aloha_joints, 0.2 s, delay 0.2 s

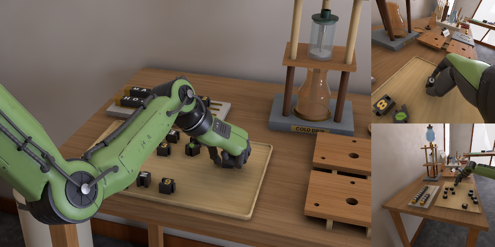R joints 12 30 90 -73 80, 553 -427 21, 34 11 -93, 32 -95 0, 20, tips 15 22 125, 16 71 126, 7 44 72, -10 41 65. Torso joints 682. Base. Camera -246 -778 596, 76 44 -49, 50 -87 0
[0.205, 0.526, 1.577, -1.274, 1.398, 0.21, 0.015, 0.022, 0.125, 0.016, 0.071, 0.126, 0.007, 0.044, 0.072, -0.010, 0.041, 0.065, 0.682, 0.000, 0.000, 0.000]

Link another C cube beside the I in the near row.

[0.294, 0.501, 1.515, -1.365, 1.085, 0.28, 0.015, 0.018, 0.125, 0.015, 0.076, 0.126, 0.006, 0.044, 0.074, -0.010, 0.041, 0.065, 0.682, 0.000, 0.000, 0.000]
